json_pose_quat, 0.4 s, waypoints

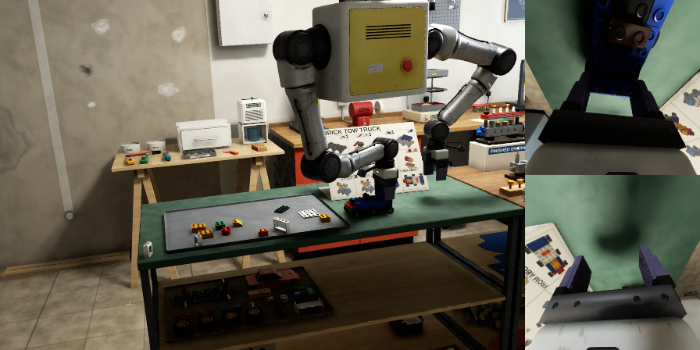R 140 -401 922, 0 0 -100, -98 19 0, 77. L 141 -167 885, 0 0 -100, 98 -19 0, 63. Camera -1247 892 1436, 89 -37 -26, -40 -92 -6
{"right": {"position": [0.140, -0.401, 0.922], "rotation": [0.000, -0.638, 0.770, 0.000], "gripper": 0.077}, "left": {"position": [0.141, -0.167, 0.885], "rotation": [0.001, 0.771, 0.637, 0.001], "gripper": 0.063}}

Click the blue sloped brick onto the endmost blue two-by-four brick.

{"right": {"position": [0.140, -0.400, 0.922]}, "left": {"gripper": 0.053}}
